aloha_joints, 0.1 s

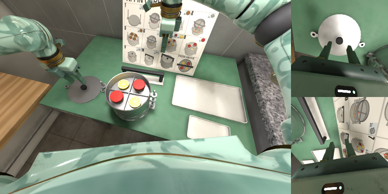R joints 103 24 -83 81 133 -122 24, 561 -121 146, 0 0 -100, 96 -27 0, 34. L joints 110 61 -105 114 121 -98 71, 456 290 68, 0 0 -100, -20 -98 0, 48. Torso joints 270. Base. Camera 158 -5 434, 46 -4 -89, -8 -100 0
[1.915, 1.061, -1.841, 1.997, 2.112, -1.702, 1.239, 0.44, 1.793, 0.422, -1.449, 1.409, 2.319, -2.124, 0.425, 0.31, 0.270, 0.000, 0.000, 0.000]

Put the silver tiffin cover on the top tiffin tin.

[1.856, 1.056, -1.845, 1.987, 2.041, -1.649, 1.220, 0.44, 1.793, 0.423, -1.449, 1.410, 2.319, -2.124, 0.425, 0.31, 0.269, 0.000, 0.000, 0.001]
